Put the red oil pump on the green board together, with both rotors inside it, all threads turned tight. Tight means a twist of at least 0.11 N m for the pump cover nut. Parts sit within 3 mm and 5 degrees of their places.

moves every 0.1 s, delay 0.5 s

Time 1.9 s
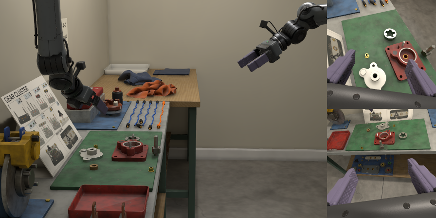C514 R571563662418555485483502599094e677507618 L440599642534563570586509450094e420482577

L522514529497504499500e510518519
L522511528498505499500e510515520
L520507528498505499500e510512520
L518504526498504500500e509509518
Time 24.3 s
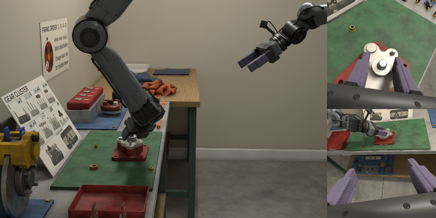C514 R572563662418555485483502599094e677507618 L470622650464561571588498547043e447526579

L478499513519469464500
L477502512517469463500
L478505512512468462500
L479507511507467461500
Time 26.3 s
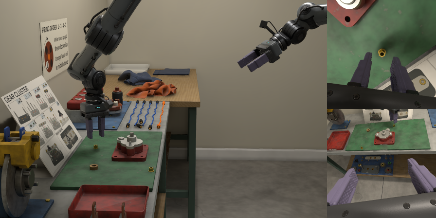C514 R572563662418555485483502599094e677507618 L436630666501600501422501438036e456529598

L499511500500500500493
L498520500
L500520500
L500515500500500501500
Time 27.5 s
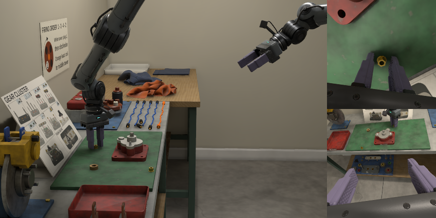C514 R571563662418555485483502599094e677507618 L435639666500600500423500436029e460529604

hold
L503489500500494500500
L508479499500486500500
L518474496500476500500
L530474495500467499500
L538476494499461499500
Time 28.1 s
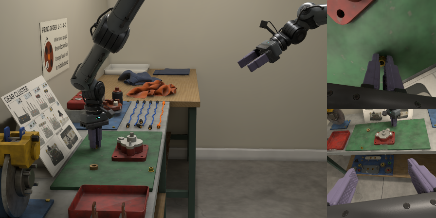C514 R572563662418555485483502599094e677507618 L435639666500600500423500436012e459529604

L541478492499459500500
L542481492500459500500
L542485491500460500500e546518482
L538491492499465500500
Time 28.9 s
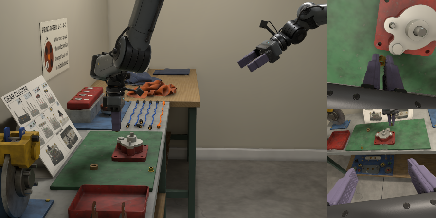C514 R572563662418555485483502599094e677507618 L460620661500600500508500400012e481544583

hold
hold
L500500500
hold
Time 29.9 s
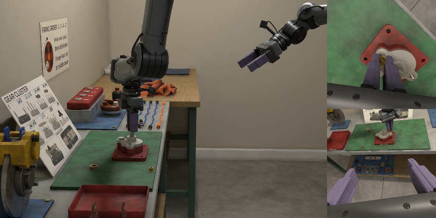C514 R571563662418555485483502599094e677507618 L471622659500600500543500410012e489546578

L500505500
L500505500
L500504500
L500504499
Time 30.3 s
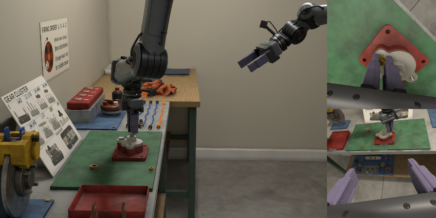C514 R572563662418555485483502599094e677507618 L471624659500600500543500410012e488546578

hold
L500500500
hold
hold
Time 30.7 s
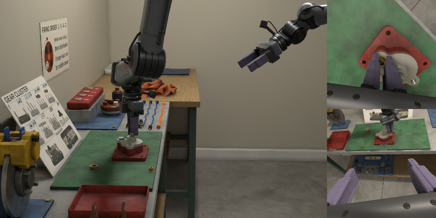C514 R572563662418555485483502599094e677507618 L471626659500600500542500409012e487546578

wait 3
L500500500500522499500
L500500500500544499500
L500500500500552500500e471492507
L500500500500553500500
L500500500500553500500
L500500500500554500500
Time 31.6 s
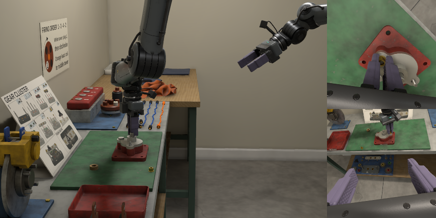C514 R572563662418555485483502599094e677507618 L471626659500600500530500405012e486546578

L500500499500553500500
L500500499500553500500
L500500499500553500500
L500500499500553500500
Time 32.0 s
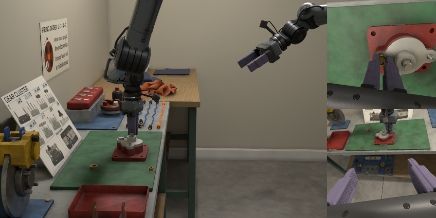C514 R572563662418555485483502599094e677507618 L471626659500600500453500412012e473542582

L500500499500553500500
L500500499500553500500
L499500499500553500500
L499500499500553500500
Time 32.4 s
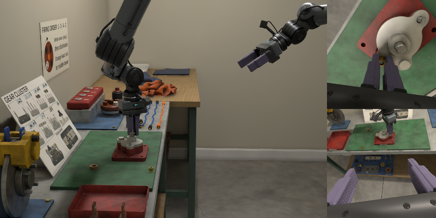C514 R572563662418555485483502599094e677507618 L471626659500600500404500473012e461536586

L499500499501553500500
L499500499501552500500
L499500499500552501500
L499500499500553501500
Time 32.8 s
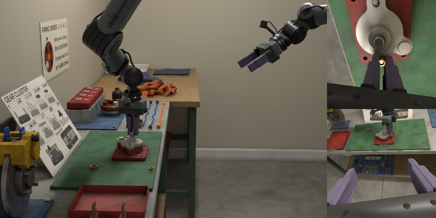C514 R572563662418555485483502599094e677507618 L471626659501600500414501551012e453529591

L499500499500553501500
L499500500500553501500
L499500500500553500500
L499500500501553500500
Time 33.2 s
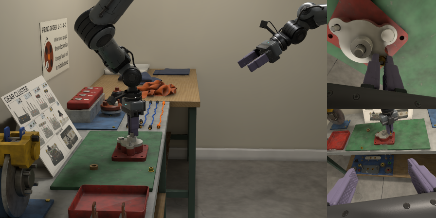C514 R572563662418555485483502599094e677507618 L471626659501600500477500597012e448523596

L499500500501553500500
L499500500500553500500
L499500500500553501500
L499500500501549500510
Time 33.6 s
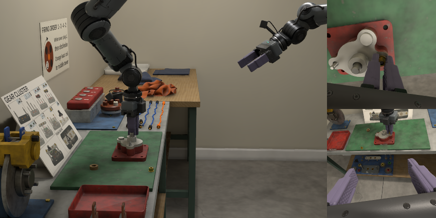C514 R572563662418555485483502599094e677507618 L471626659501600500554500584012e444518601

L499500500500530500508
L499500500500511500500
hold
hold
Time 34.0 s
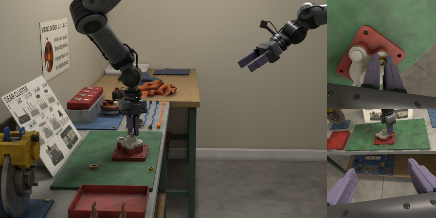C514 R572563662418555485483502599094e677507618 L471626659500600500598500519012e442514605

hold
hold
hold
hold
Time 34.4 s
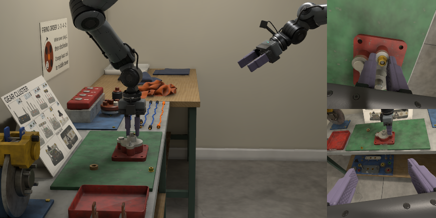C514 R571563662418555485483502599094e677507618 L471626659500600500600500491022e442512606

hold
L501500500500477500500
L501500500500453500500
L500501499500445500500
L500500500500445500500
L500500500500445500500
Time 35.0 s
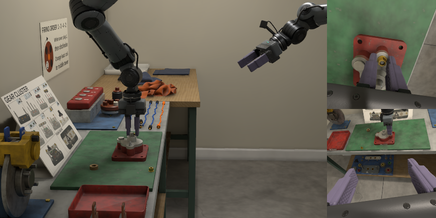C514 R572563662418555485483502599094e677507618 L471626659501600500600499492020e442512606

L500500500499445500500
L500500500499446500500
L501500501500445500500
L500501500500445500500
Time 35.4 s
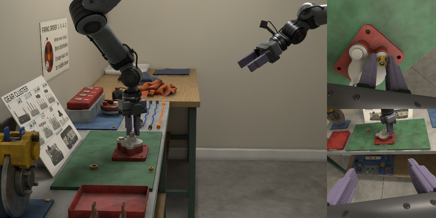C514 R571563662418555485483502599094e677507618 L471626659501600500578499563020e443516602

L500501499500445500500e511515487
L500500500500445500500
L500500499499445500500
L500500500499445500500
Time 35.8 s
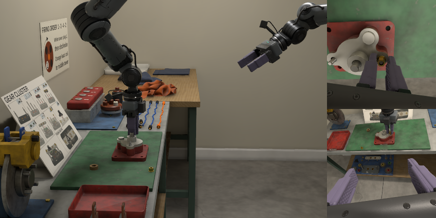C514 R572563662418555485483502599094e677507618 L471626659501600500505500600020e446521598

L500500501500446500500
L500500500500446501500
L500500500500445500500
L501500500500445500500
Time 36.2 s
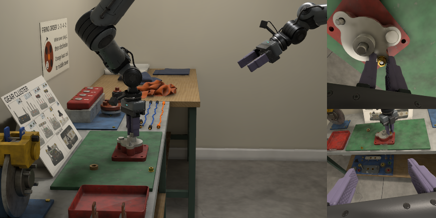C514 R572563662418555485483502599094e677507618 L471626659501600500429500570020e451527593

L500500500500445500500
L500500500500445500500
L500500500500446500500
L501501500500446500500
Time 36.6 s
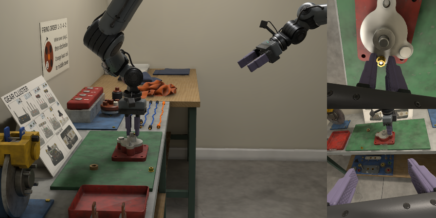C514 R572563662418555485483502599094e677507618 L471626659500600500400501494020e458533588

L500500500500445501500
L500500500500445501500
L500500500500448500480
L500500500500457500500
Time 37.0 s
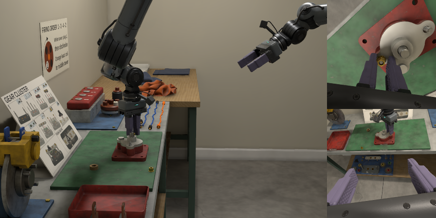C514 R571563662418555485483502599094e677507618 L471626659501600500437501422020e469540583

L500500501500468500500
L500500501500483501500
L500500500500498501500
L500500500500522500500e486498503
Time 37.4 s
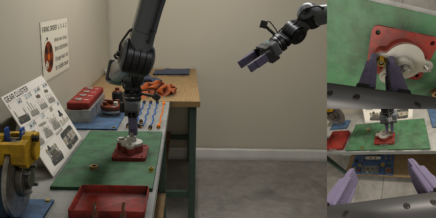C514 R572563662418555485483502599094e677507618 L471626659500600500515500401020e483545579

L500500500500543500500
L500500500500552500500
L500500500500554500500
L500500500500554500500e467487510
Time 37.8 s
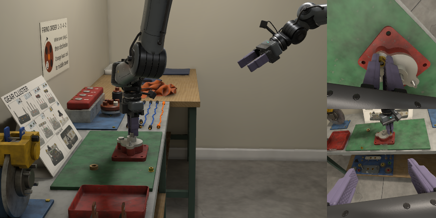C514 R571563662418555485483502599094e677507618 L471626659500600500543500410012e487546578

L500500500500554500500
L500500500500554500500
L500500500500554500500
L500500500500554500500
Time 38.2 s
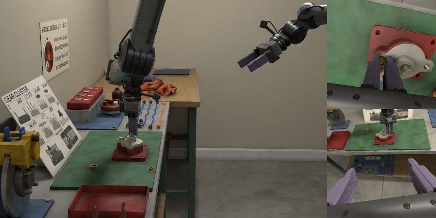C514 R571563662418555485483502599094e677507618 L471626659500600500474500403012e477543581

L500500500500554500500
L500500500501553500500
L500500500501553500500
L500500500500553500500
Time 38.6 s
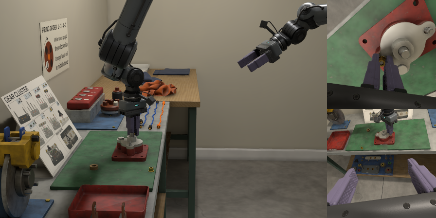C514 R571563662418555485483502599094e677507618 L471626659500600500412500452012e463537585

L500500500500552500500
L500500500500552500500
L500500500500553500500
L500500500500553500500
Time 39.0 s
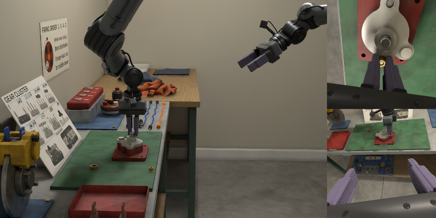C514 R571563662418555485483502599094e677507618 L471626659500600500405500531012e454530590

L500500500500553500500
L500500500501553500500
L500500500501552500500
L500500500500552500500
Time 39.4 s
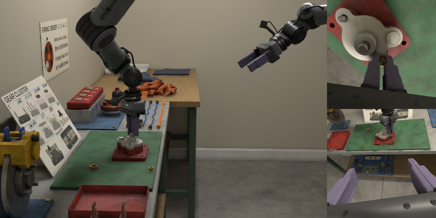C514 R571563662418555485483502599094e677507618 L471626659501600500457500590012e448524595

L500500500500553500500
L500500500500553500500
L500500500500553500500
L500500500501553500500
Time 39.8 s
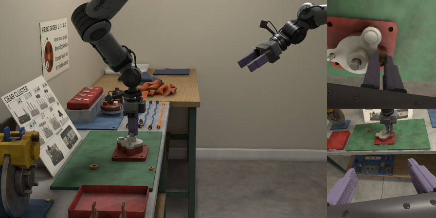C514 R571563662418555485483502599094e677507618 L471626659500600500535500594012e445519600

L500500500501549500510
L500500500500530500508
L500500500500510500500
hold
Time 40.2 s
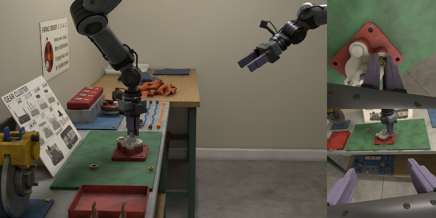C514 R571563662418555485483502599094e677507618 L471626659500600500592500540012e443515604

L500500500500500500500
hold
hold
hold
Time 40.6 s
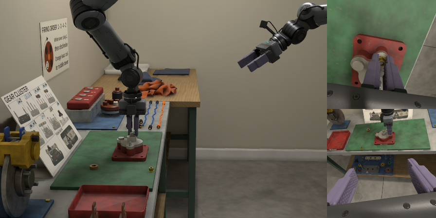C514 R572563662418555485483502599094e677507618 L471626659500600500600500494012e442512607

L500500500500477500500
L500500500500454500500
L500500500500445500500
L500500500500445500500
L500500500500445500500
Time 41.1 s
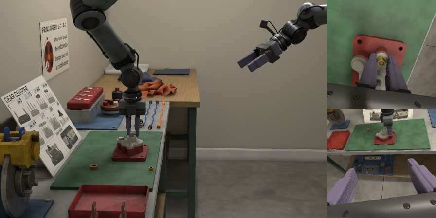C514 R572563662418555485483502599094e677507618 L471626659500600500600500494020e442512607

L500501500500445500500
L500501500500445500500
L501500500500445500500
L500500500499445500500
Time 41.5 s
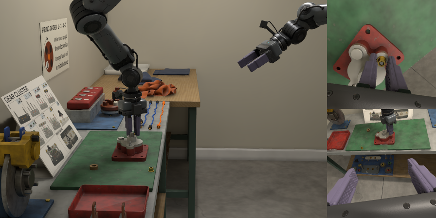C514 R572563662418555485483502599094e677507618 L471626659500600500577500564020e443516603

L500500499499445500500e511515488
L500500500500445500500
L500500499500445500500
L500500501500445500500
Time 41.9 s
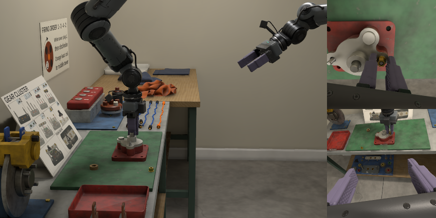C514 R572563662418555485483502599094e677507618 L471626659500600501503499600020e446521598

L500500501500446500500
L500500500500446500500
L500500500500445500500
L500500500500445500500
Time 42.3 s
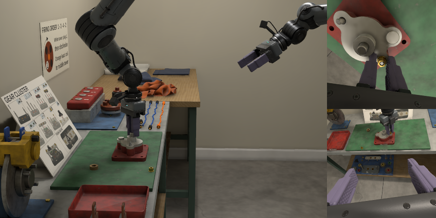C514 R572563662418555485483502599094e677507618 L471626659500600500428500569020e450527593

L501501500500445500500
L500501500500445500500
L500500500500445500500
L500500500499446500500
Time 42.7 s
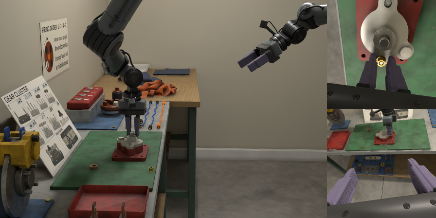C514 R571563662418555485483502599094e677507618 L471626659501600500400501493020e457533588

L501500500499446500500
L501500500500445501500
L500500500500447501480
L500500500500457500500
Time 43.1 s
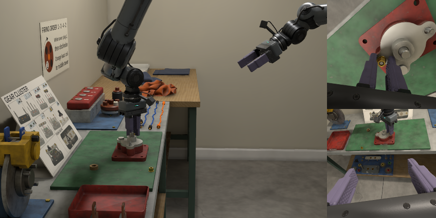C514 R572563662418555485483502599094e677507618 L471626659501600500439501421020e468540583

L499500501500470501500
L499500501500484501500
L500499500501499500500
L500500500501522500500
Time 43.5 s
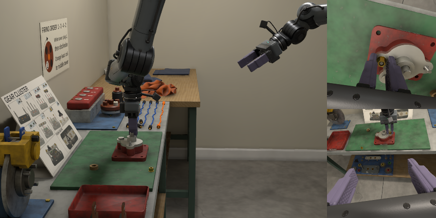C514 R572563662418555485483502599094e677507618 L471626659501600500517500401020e482545579

L500500500500543500500e475494506
L500500500500552500500
L501500500500553500500
L501500500500553500500
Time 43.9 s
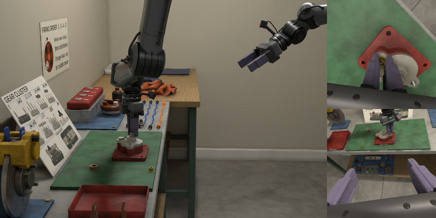C514 R572563662418555485483502599094e677507618 L471626659500600500543500410012e487546578

L501500500500554500500
L500500500500553500500e469485511
L500500500500553500500
L500500500500552500500
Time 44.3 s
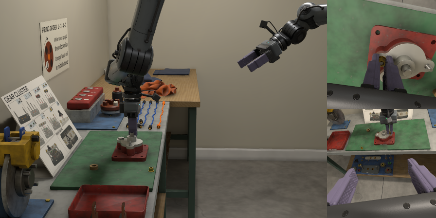C514 R571563662418555485483502599094e677507618 L471626659500600500474500404012e475543581

L500500500500552500500
L500500500501553500500
L500500500501553500500
L500500500500552500500
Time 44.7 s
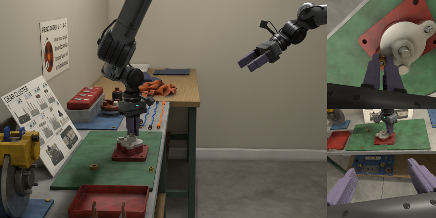C514 R571563662418555485483502599094e677507618 L471626659500600500411500453012e463536586

L500500500500552501500
L500500500500552501500
L500500500500553500500
L500500500500553500500
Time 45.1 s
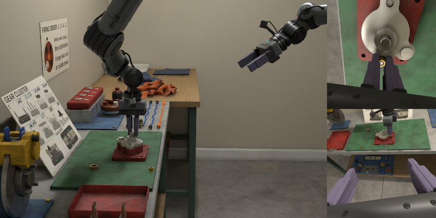C514 R571563662418555485483502599094e677507618 L471626659501600500405500531012e454530590

L500500500500553500500
L500500500500553500500
L500500500500553500500
L500500500500552500500
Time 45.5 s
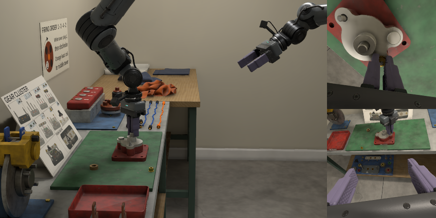C514 R571563662418555485483502599094e677507618 L471627659500600500456500590012e448524596

L500500500501552500500
L500500500501553500500
L500500500500553500500
L500500500500553500500
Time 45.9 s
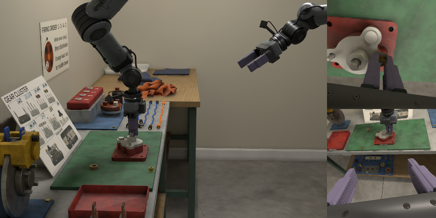C514 R571563662418555485483502599094e677507618 L471627659500600500535500594012e445519600

L500500500500549500510
L500500500500530500508
L500500500500511500500
hold
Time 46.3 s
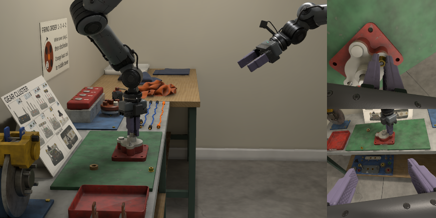C514 R571563662418555485483502599094e677507618 L471627659500600500592500540012e443514605

hold
hold
hold
hold
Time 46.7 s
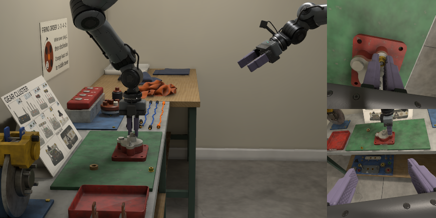C514 R572563662418555485483502599094e677507618 L471627659500600500600500493019e442512607

L500500500500476500500
L500500500500453500500
L500500500500446500500
L500500501500445500500
L500500500500445500500
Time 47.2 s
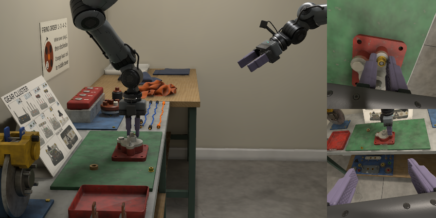C514 R572563662418555485483502599094e677507618 L471627659500600500600500493020e442512607

L500500500500445500500
L500500500500445500500
L500500500500445500500
L500500500500445500500
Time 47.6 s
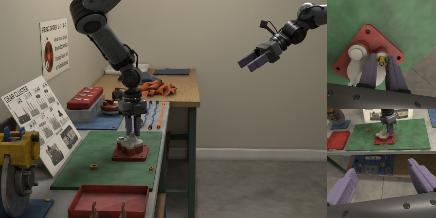C514 R572563662418555485483502599094e677507618 L471627659500600500576500565020e443516603

L500500500499446500500
L500501500500445500500e512515488
L501501500500445500500
L501500499500445500500
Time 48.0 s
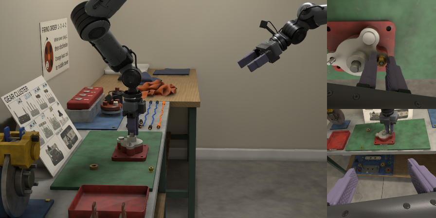C514 R572563662418555485483502599094e677507618 L471626659500600500503500600020e445520598

L500499501500445500500
L500500500500445500500
L500501500500445500500
L500501500500445500500
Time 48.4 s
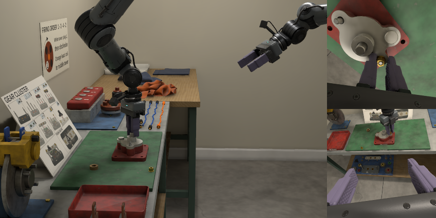C514 R572563662418555485483502599094e677507618 L471627659500600500428500569020e450527593

L500500500500446500500
L500500500500446500500
L500500500500445500500
L500500500500445500500
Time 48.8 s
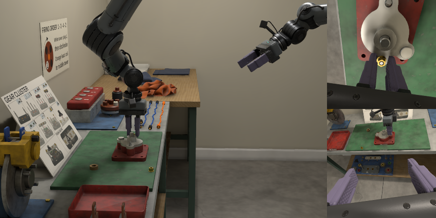C514 R572563662418555485483502599094e677507618 L471627659500600500400500492020e457533588

L500500500500446500500
L500500500500446501500
L500500500500447501480
L501500500500456500500
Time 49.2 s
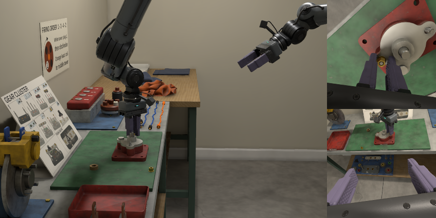C514 R571563662418555485483502599094e677507618 L471627659501600500439500421020e468539583

L500500501500469500500
L499500501500484501500
L500500499500499501500
L500500500500522500500e486497503
